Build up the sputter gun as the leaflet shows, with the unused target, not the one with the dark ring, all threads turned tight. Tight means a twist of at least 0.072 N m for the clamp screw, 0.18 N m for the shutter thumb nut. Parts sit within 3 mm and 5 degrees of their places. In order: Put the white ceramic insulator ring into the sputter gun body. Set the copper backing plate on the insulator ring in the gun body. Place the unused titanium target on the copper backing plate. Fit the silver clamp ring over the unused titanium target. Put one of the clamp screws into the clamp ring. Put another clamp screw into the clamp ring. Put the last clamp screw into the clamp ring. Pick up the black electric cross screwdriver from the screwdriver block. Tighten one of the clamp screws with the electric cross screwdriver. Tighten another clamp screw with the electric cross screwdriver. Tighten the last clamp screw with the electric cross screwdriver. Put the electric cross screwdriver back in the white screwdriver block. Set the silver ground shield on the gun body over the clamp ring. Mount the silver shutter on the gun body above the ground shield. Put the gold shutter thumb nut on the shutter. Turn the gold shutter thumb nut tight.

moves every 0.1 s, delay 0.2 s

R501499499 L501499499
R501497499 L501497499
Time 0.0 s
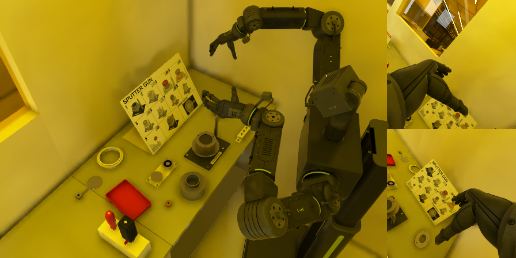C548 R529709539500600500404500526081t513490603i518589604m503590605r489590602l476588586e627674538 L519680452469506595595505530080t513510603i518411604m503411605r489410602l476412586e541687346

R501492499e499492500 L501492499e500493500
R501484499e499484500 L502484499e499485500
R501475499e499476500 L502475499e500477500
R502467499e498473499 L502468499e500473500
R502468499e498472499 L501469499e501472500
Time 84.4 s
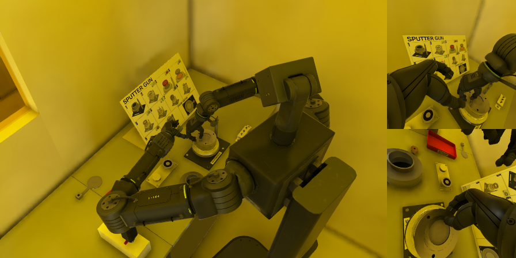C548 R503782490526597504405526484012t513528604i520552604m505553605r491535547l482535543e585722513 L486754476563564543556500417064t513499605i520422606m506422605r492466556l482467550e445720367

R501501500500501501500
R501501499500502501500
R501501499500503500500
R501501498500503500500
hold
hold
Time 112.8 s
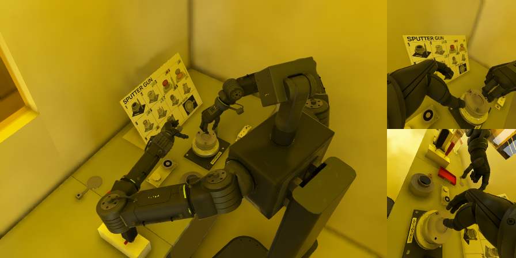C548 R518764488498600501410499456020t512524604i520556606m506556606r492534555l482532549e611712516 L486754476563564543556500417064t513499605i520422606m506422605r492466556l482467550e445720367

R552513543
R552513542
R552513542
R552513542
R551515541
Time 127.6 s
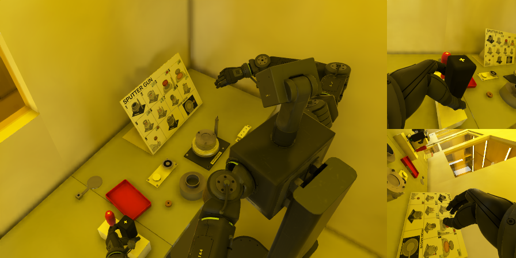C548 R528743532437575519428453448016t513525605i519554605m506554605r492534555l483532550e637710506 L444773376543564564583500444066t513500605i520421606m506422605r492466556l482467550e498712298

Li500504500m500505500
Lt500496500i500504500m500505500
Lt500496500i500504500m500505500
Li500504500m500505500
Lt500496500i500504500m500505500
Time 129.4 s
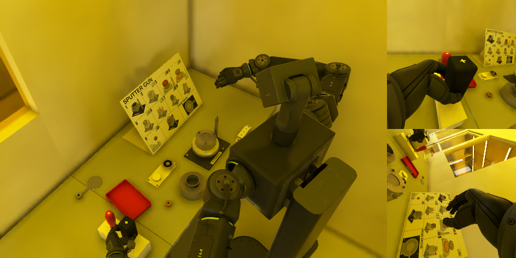C548 R528743532437575519428453448016t513525605i519554605m506554605r492534555l483532550e637710506 L444773376543564564583500444037t513485604i520435605m505435605r492466554l482467548e498712298

L501469499r500500498l500500498
L502464500
L501461499r500500498l500500498
L501462499
L501467499r500500498l500499499
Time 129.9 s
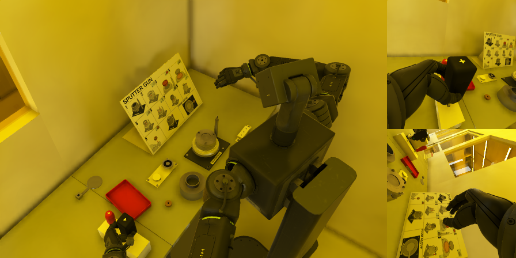C548 R528743532437575519428453448016t513525605i519554605m506554605r492534555l483532550e637710506 L444765376543565563583500444036t512485604i520436605m505435605r492466551l482467545e500707297

L501474500
L501484500
Lt504477494r500499499l500499499
hold
hold
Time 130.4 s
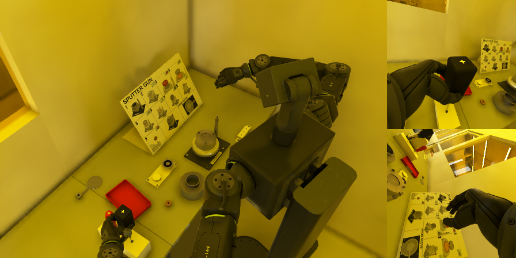C548 R528743532437575519428453448016t513525605i519554605m506554605r492534555l483532550e637710506 L444753376543565563583500444036t511485604i520436605m505435605r492466549l482466544e502701296

hold
Lm500510497r499499499
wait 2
L507497511500503500500
L513496525500506500500
L521494542500511500500
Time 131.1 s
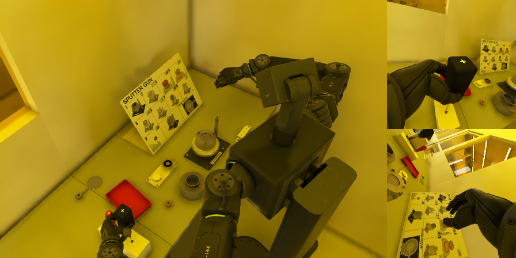C548 R528743532437575519428453448016t513525605i519554605m506554605r492534555l483532550e637710506 L444752376543564563583500444036t512485604i520436605m505435605r491465547l482465543e502701296

L526493552500513500500
L529493559499515500500
L531492561499515500500
L532492562500516500500
L532491562500515500500
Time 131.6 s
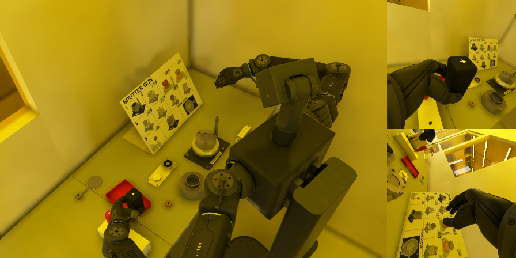C548 R528743532437575519428453448016t513525605i519554605m506554605r492534555l483532550e637710506 L451750392551565556574499433036t512485604i520436605m505435605r491465547l482465543e492699299

L532492563500515500500
L532492563500515500500
L532492563500516500500
L532491563500516500500
L531491563500515500500
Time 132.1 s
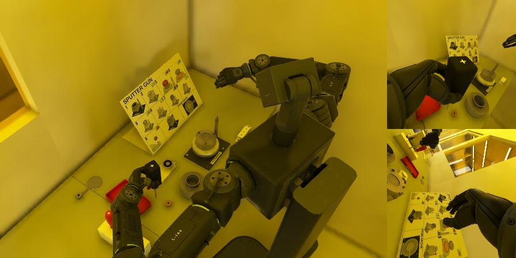C548 R528743532437575519428453448016t513525605i519554605m506554605r492534555l483532550e637710506 L465748418563565543558498418036t512485604i520436605m505435605r491465547l482465543e470697312

L531491564501515500500
L531491563501515501500
L532491563500515501500e467510576
L532491563500515501500
L531492564500515500500
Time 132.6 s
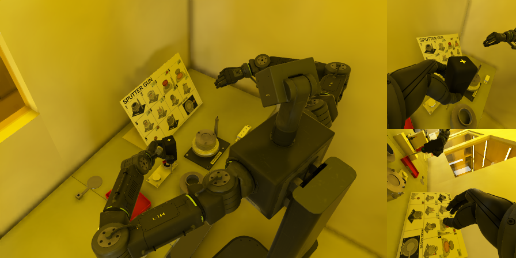C548 R528743532437575519428453448016t513525605i519554605m506554605r492534555l483532550e637710506 L478745444571565527537498407036t512485604i520436605m505435605r491465547l482465543e450704337

L531491564500515500500
L531491563500515500500
L532491563500515501500
L532492562500514501500e511506580
L531491561501514500500e518506578
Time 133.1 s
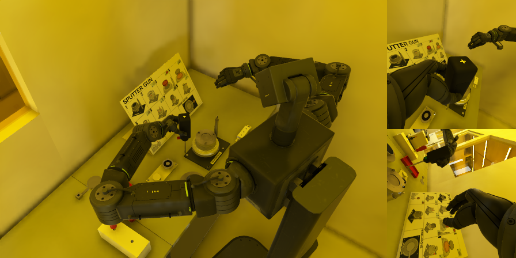C548 R528743532437575519428453448016t513525605i519554605m506554605r492534555l483532550e637710506 L491742470575565509515497401036t512485604i520436605m505435605r491465547l482465543e442708371

L528493557501513500500
L521499543501510500500
L514506527
L506507511500502500500
R500498497
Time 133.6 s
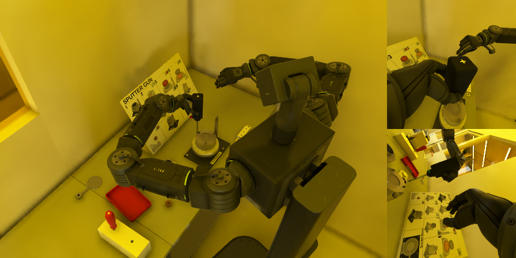C548 R528743532437575519428453448016t513525605i519554605m506554605r492534555l483532550e638710506 L502740493576565494496496400036t512485604i520436605m505435605r491465547l482465543e449711401

hold
L500499499
Lt505477494i498514497m500510497r500499499
hold
hold
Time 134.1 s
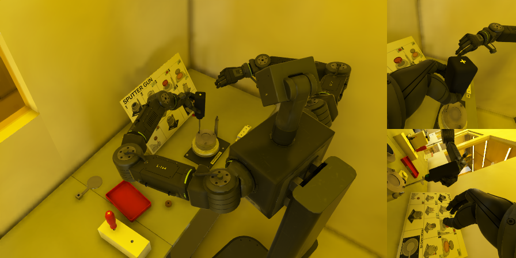C548 R528743532437575519428453448016t513525605i519554605m506554605r492534555l483532550e638710506 L504742497576565492492496400036t512485604i520436605m505435605r491465547l482465543e451712405

hold
L499498497501500500500
hold
Lt502477494
hold
